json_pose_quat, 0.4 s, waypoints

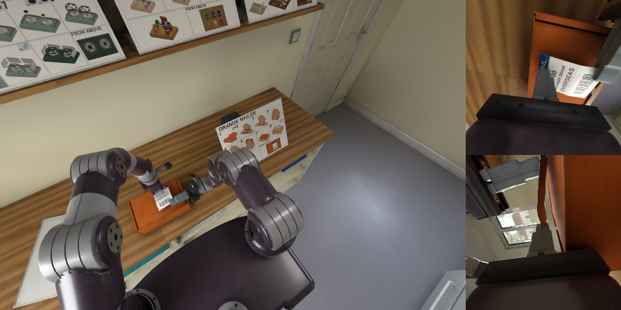R 416 31 102, 0 100 1, 1 1 -100, 0. L 512 61 101, 7 -1 -100, -100 1 -7, 0. Base. Head -32 54. Camera 6 -39 915, 49 -30 -82, -52 -85 0
{"right": {"position": [0.416, 0.031, 0.102], "rotation": [0.709, -0.705, -0.005, -0.003], "gripper": 0.000}, "left": {"position": [0.512, 0.061, 0.101], "rotation": [0.023, -0.703, 0.711, -0.028], "gripper": 0.000}, "base": [0.000, 0.000, 0.000], "head": [-0.551, 0.951]}

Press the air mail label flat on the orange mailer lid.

{"right": {"position": [0.416, 0.031, 0.103], "rotation": [0.708, -0.706, -0.006, -0.001], "gripper": 0.014}, "left": {"position": [0.512, 0.061, 0.084], "rotation": [0.023, -0.702, 0.711, -0.031]}, "head": [-0.549, 0.951]}
